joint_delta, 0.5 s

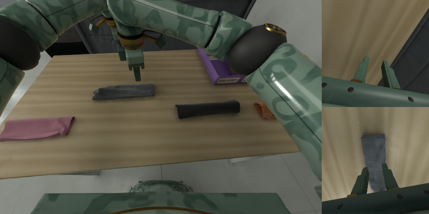R joints 109 -4 -80 71 124 -116 9, 554 92 114, 7 8 -99, -97 -25 -9, 30. L joints 113 16 -90 48 113 -93 -15, 758 166 111, 31 -5 -95, 92 27 28, 30. Torso joints 164. Base. Head 0 57. Camera 220 1 401, 54 0 -84, 0 -100 0

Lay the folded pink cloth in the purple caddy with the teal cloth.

R500500500501500500500500 L500501500501500500501500 B463630523 E499500
